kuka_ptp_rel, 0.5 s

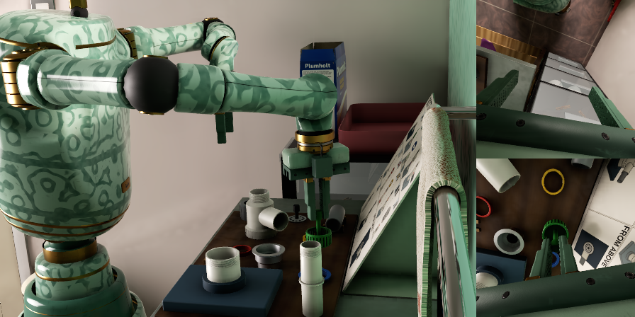R joints 102 35 -104 73 -113 93 -100, 601 -251 102, 1 -1 -100, 94 34 1, 13. L joints 104 53 -95 135 123 -105 115, 364 192 153, 0 0 -100, 0 100 0, 110. Torso joints 269. Base. Camera 634 -1375 514, -15 95 -26, 99 14 -6

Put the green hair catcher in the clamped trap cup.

R: PTP_REL {A1 9.24, A2 19.45, A3 -2.27, A4 21.45, A5 -2.07, A6 5.75, A7 -1.03}
R: GRIP(8.9)
